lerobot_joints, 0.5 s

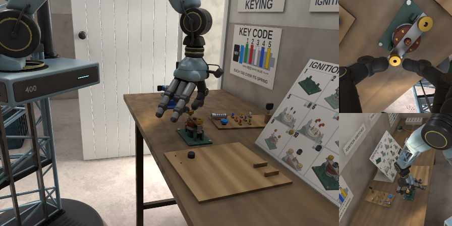R joints -51 30 -27 121 24 34 108, 538 254 81, -1 -1 -100, -20 -98 1, 22, tips 0 -24 157, 30 122 159, 0 22 160, -30 120 161. Torso joints 469. Camera 887 -555 376, -44 83 -33, 88 48 3
{"j1.pos": -50.9, "j2.pos": 30.4, "j3.pos": -27.4, "j4.pos": 121.4, "j5.pos": 24.0, "j6.pos": 34.1, "j7.pos": 107.9, "grip.pos": 15, "thumb_x.pos": 0.0, "thumb_y.pos": -23.9, "thumb_z.pos": 157.5, "index_x.pos": 30.3, "index_y.pos": 122.2, "index_z.pos": 159.2, "middle_x.pos": 0.0, "middle_y.pos": 21.9, "middle_z.pos": 160.2, "ring_x.pos": -30.3, "ring_y.pos": 119.6, "ring_z.pos": 161.3, "t1.pos": 469.5}

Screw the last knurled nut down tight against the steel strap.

{"j1.pos": -37.9, "j2.pos": 28.2, "j3.pos": -12.0, "j4.pos": 121.4, "j5.pos": 10.8, "j6.pos": 31.9, "j7.pos": 60.9, "grip.pos": 15, "thumb_x.pos": 0.0, "thumb_y.pos": -24.0, "thumb_z.pos": 157.6, "index_x.pos": 30.3, "index_y.pos": 123.8, "index_z.pos": 157.7, "middle_x.pos": 0.0, "middle_y.pos": 22.1, "middle_z.pos": 160.1, "ring_x.pos": -30.3, "ring_y.pos": 123.9, "ring_z.pos": 158.0, "t1.pos": 469.5}
